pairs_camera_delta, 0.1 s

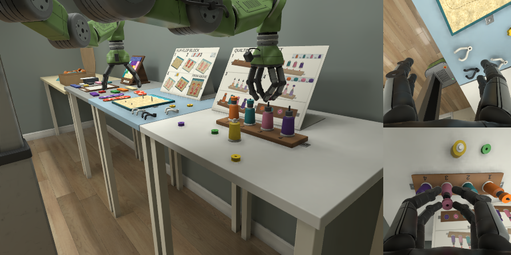R 227 -98 783, 5 95 32, -60 -23 77, 18, tips 19 -17 146, 18 17 146, -18 18 147, -18 -18 147. L -302 -182 1096, 5 95 32, 99 -9 12, 126, tips 18 74 147, 18 -74 147, -18 -74 147, -18 74 147. Base. Camera 297, -5 -95 -32

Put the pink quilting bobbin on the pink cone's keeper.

R: position x=+1 y=+1 z=-1 grip=+1 thumb thumb_x=+0 thumb_y=+0 thumb_z=+0 index index_x=+0 index_y=+0 index_z=+0 middle middle_x=+0 middle_y=-5 middle_z=-1 ring ring_x=+0 ring_y=+6 ring_z=-2 | L: position x=+0 y=+0 z=+0 rotation rx=+0.0 ry=+0.0 rz=+0.1 | base forward=+0 left=+0 turn_left=+0.0
